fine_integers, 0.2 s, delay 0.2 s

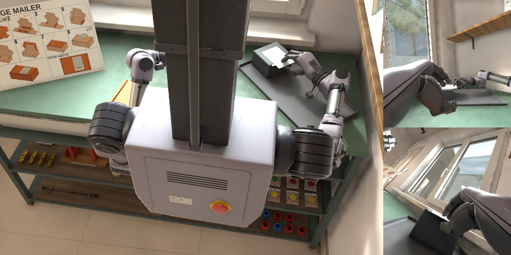R 707 -204 881, 53 67 -52, 41 34 85, 12, tips 15 32 124, 22 60 125, 5 60 125, -11 40 66, -27 37 60. L 503 85 1005, 6 -78 -62, -74 38 -56, 44, tips 15 -17 124, 23 -76 125, 5 -76 125, -13 -77 122, -34 -78 109. Base. Camera -506 -81 1866, 64 14 -76, 19 -98 -2
70729,-20432,88122,9590,23375,13574,1242,1528,3216,12398,2155,5954,12525,500,5962,12483,-1132,4016,6569,-2700,3745,5979,50336,8467,100502,10778,-23544,11750,4449,1455,-1695,12381,2314,-7639,12536,500,-7649,12522,-1347,-7705,12160,-3448,-7762,10930,0,0,0

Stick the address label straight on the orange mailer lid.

70726,-20421,88127,9591,23375,13577,203,1532,3681,12399,2126,5150,12536,500,5606,12498,-1133,3940,6635,-2701,3742,6025,50357,8452,100487,10777,-23550,11752,4443,1464,-1744,12382,2278,-7649,12533,500,-7574,12522,-1330,-7725,12162,-3423,-7743,10943,-24,19,0
